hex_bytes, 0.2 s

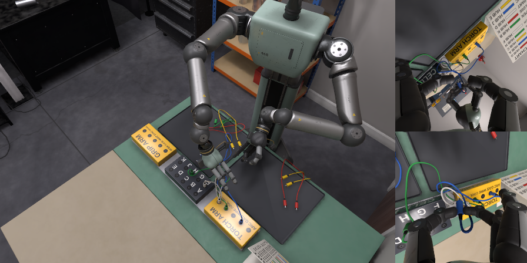R 74 1123 586, 34 89 -29, 53 -44 -73, 7, tips 0 -15 129, 23 78 145, 0 10 131, -23 78 145. L 202 1131 649, -41 49 -77, 32 -71 -63, 22, tips 0 21 129, 23 -99 132, 0 -19 130, -23 -101 131. Base. Camera 1271, -1 81 59, 100 1 0

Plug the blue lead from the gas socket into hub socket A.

6967B779E8536A4496FFF80080D7F38008008008007F37ED800800800800800800800800800D2F800800800800800800800800800800800800800800800
